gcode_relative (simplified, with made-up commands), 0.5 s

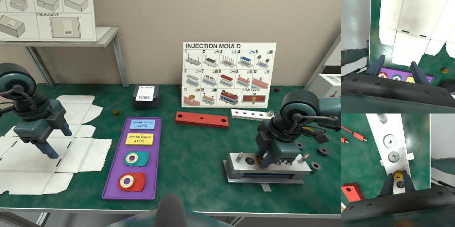R 377 -280 88, 0 -1 -100, -100 2 0, 25. L 398 323 141, 0 1 -100, 100 -2 0, 70. Base. Head 0 43. Camera 112 0 525, 73 0 -68, 0 -100 0

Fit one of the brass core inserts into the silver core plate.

T1 G91 G1 X0.2 Y-0.1 Z-0.8 A0.0 B0.0 C0.0 S38.2
